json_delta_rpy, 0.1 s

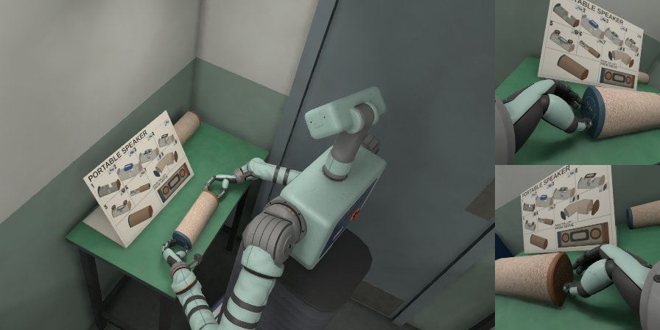R 400 -32 31, -20 86 -46, 97 22 0, 29, tips 13 18 105, 18 60 106, 4 60 106. L 323 215 31, 32 -83 -47, -93 -36 0, 30, tips 13 -18 105, 18 -61 105, 3 -61 105. Base. Camera -180 784 1263, 34 -61 -72, -75 -63 18

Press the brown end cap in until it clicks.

{"right": {"grip": 0.37}}
